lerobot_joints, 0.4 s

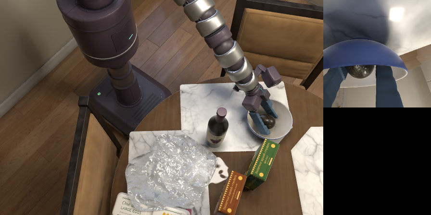R joints -46 33 25 8 49 6 -54, 835 131 33, 63 11 -77, -18 98 0, 71. Torso joints 295. Camera 847 -491 1229, -31 28 -91, 77 63 -7
{"j1.pos": -46.3, "j2.pos": 33.0, "j3.pos": 25.3, "j4.pos": 8.0, "j5.pos": 49.1, "j6.pos": 6.4, "j7.pos": -54.2, "grip.pos": 61, "t1.pos": 294.6}

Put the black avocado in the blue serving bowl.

{"j1.pos": -47.8, "j2.pos": 31.8, "j3.pos": 26.7, "j4.pos": 8.8, "j5.pos": 47.5, "j6.pos": 6.0, "j7.pos": -55.7, "grip.pos": 64, "t1.pos": 294.6}
